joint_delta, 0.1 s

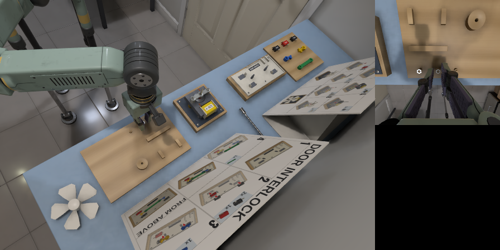R joints 29 101 -82 98 -78 97 58, 704 186 38, 0 0 -100, 21 -98 0, 17. Torso joints 592. Camera 979 96 642, -32 31 -90, 42 89 16

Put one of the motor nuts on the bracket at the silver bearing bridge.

R502496495506496495502500
